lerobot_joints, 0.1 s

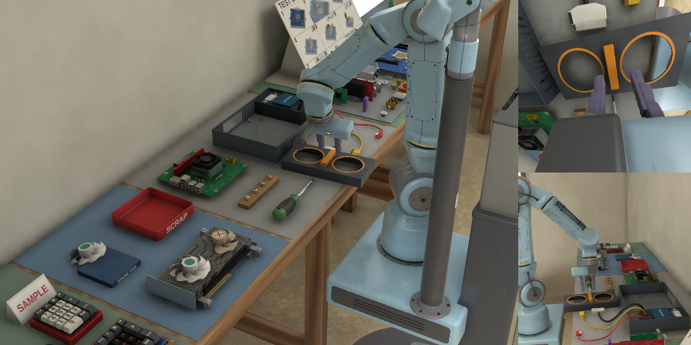R joints -34 -4 -31 140 -41 54 93, 327 -44 70, 2 -29 -96, -99 -10 1, 33. Torso joints 348. Camera -427 1463 1017, 45 -72 -52, -85 -52 -2
{"j1.pos": -34.5, "j2.pos": -4.0, "j3.pos": -30.5, "j4.pos": 140.4, "j5.pos": -40.8, "j6.pos": 53.8, "j7.pos": 93.0, "grip.pos": 46, "t1.pos": 347.9}

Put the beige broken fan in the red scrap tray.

{"j1.pos": -37.8, "j2.pos": -7.4, "j3.pos": -26.2, "j4.pos": 138.4, "j5.pos": -42.2, "j6.pos": 59.2, "j7.pos": 87.9, "grip.pos": 62, "t1.pos": 347.8}
